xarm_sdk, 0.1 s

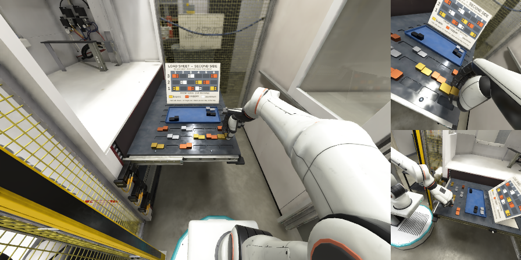R 521 -11 87, -5 12 -99, 100 2 -5, 23, tips 21 44 176, 33 89 178, 9 89 177, -15 61 79, -31 59 72. Base. Head 0 42. Camera 24 156 562, 74 0 -67, 0 -100 0
arm.set_servo_cartesian([520.6, -11.4, 86.8, -177.3, -6.9, 90.6])
arm.set_gripper_position(146)
arm.move_thumb(21.3, 44.4, 175.7)
arm.move_index(33.4, 89.2, 177.6)
arm.move_middle(8.7, 89.1, 177.0)
arm.move_ring(-14.7, 61.1, 79.5)
arm.move_little(-31.1, 59.2, 72.3)
base.move(0.0, 0.0, 0.0)
head.move(0.1, 41.9)

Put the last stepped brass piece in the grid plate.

arm.set_servo_cartesian([499.4, -32.0, 66.5, -176.2, -7.4, 90.4])
arm.set_gripper_position(53)
arm.move_thumb(24.3, 71.2, 166.9)
arm.move_index(31.6, 75.8, 173.4)
arm.move_middle(8.1, 77.0, 171.9)
arm.move_ring(-15.1, 61.6, 79.0)
arm.move_little(-30.4, 59.1, 72.3)
base.move(-0.1, 0.0, 0.0)
